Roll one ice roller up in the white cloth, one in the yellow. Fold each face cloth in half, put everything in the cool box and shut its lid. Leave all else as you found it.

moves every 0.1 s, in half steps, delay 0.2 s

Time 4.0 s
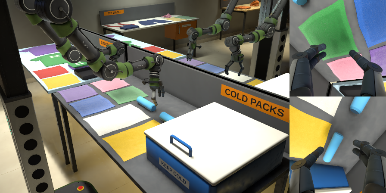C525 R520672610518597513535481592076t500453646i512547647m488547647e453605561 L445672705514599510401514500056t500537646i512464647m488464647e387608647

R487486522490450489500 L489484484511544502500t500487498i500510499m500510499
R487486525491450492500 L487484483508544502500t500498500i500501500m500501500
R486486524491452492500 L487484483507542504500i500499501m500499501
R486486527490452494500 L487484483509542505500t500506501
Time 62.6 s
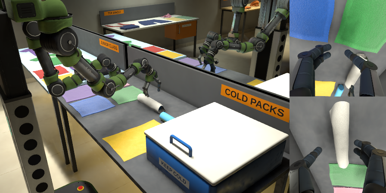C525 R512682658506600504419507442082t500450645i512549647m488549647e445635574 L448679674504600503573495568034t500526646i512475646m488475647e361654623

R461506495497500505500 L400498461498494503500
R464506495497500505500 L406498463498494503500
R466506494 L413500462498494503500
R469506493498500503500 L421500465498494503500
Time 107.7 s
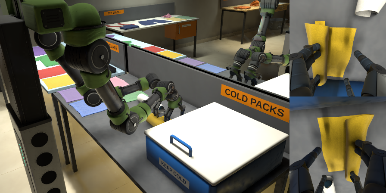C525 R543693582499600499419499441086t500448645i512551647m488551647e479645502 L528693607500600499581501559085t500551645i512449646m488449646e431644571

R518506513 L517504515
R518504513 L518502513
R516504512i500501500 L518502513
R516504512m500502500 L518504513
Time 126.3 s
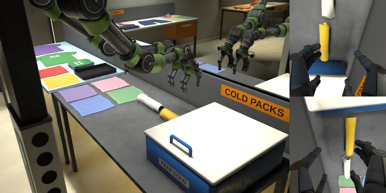C525 R568650599503600502419504441085t500448645i512551647m488551647e497584520 L552650624503600502581496559085t500551645i512449646m488450646e455580582

B500463499
B500453499
R505498489 B500445499
B500440499
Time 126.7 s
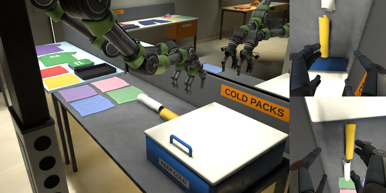C525 R574650590504600502419504441085t500448645i512551647m488551647e503584512 L558650615503600502581496559085t500551645i512449646m488450646e461580574

B499437499
B499435499
B500436499
B500439499
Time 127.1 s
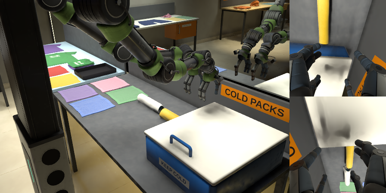C525 R590650568503600502419504441085t500448645i512551647m488551647e517584493 L574650593503600502581496558085t500551645i512449646m488450646e475580555

B500443499
B500450499
B500459500
B500469500
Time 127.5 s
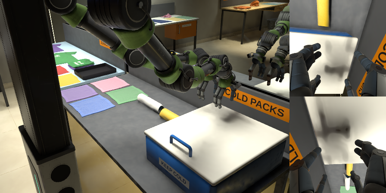C525 R605650548503600502419504442085t500448645i512551647m488551647e532584472 L589650573503600503581496558085t500551645i512449646m488450646e490580534

B500480500
B500491499
hold
hold
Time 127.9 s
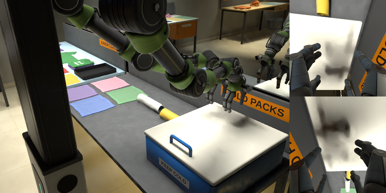C525 R612650538503600503419504442085t500448645i512551647m488551647e540584461 L596650563503600503581496558085t500551645i512449646m488450646e498580523

hold
hold
hold
R487496483t500505500i500496500m500496500 L484496495500498500500t500495500i500505500m500505500
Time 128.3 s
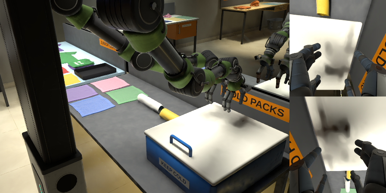C525 R611650539503600502419504442085t500448645i512551647m488551647e540584460 L595650564503600502581496558085t500551645i512449646m488450646e499580523

R472492473501500498500t500512500i500488500m500488500 L465494500t500487500i500513500m500513500
R456492461502500497500t500512500i500488500 L447494503500496500500i500513500
R445488455503500495500t500511500i500488500m500489500 L434492504500494500500t500497500i500503500m500502500
R441490448503500495500t500507500i500495500m500495500 L428492503500492500500t500489499i500509500m500508500
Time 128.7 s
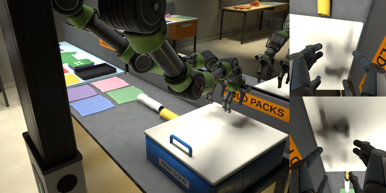C525 R609649536503600502419504442072t500455645i512545647m488544647e539586458 L593650563503600502581496559070t500544645i512456646m488457646e497582522

R437490443503500495500t500503500 L423492503500492500500t500498500i500501500m500501500
R432492438505500496500t500506499i500495499m500495499 L419492502500492500500t500488498i500509499m500509499
R428492433t500499500i500498500m500498500 L416492503500490500500t500501500i500501500m500502500
R425492431505498496500t500499500i500499500 L409492503499490502500m500501500
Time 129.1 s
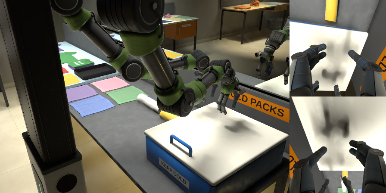C525 R600648528507600505419508442057t500463645i512537647m488537647e530596449 L582649564503600503578496562056t500536645i512463646m488463646e487591520

R420492431 L405494503499488502500t500504501
R417494429503500495500 L400494503499486502500
R414496426503500495500 L400496500500486500500
R412498425503500495500 L400498500500484500500
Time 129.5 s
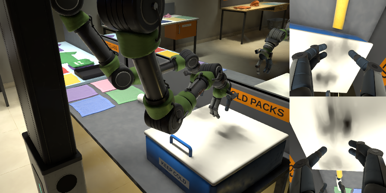C525 R589647518509599507420511442055t500463645i512535646m488536647e519604436 L568648565503600502575496566055t500536645i512465646m488465646e476598517

R412500425 L400498500499484502500
R412500425502500497500 L400498500499484502500
R413502428502500497500 L398500499499482502500
R414504429502500497500 L401500498499482502500
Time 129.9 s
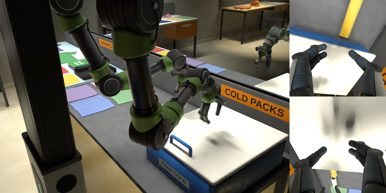C525 R575646506512599509420515442055t500463645i512535646m488536647e507609422 L552647565503600502569496572055t500537645i512464646m488465646e463604513

R415506432502500497500 L402500496498480503500
R418506431502500497500 L406498497498480503500
R418508434502500497500 L407500495498480503500
R424508437 L412500495499482502500
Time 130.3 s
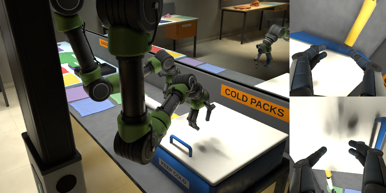C525 R561647495514598510420517442055t500463645i512535646m488536647e497610407 L537647565502600502561497579055t500537645i512464646m488465646e452608509

R428508442502500497500 L416500496499482502500
R432508447 L423498495499482502500
R437510450 L429498497499482502500
R444510457501500498500 L438498495499484502500
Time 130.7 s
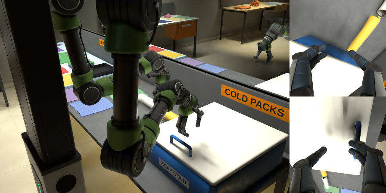C525 R549648486516598512421520442055t500463645i512535646m488536647e491608393 L523647565501600501553498585055t500537645i512464646m488465646e442609504

R453508462 L447500496499488502500
R466504475 L462500498499492502500
R481502486
hold
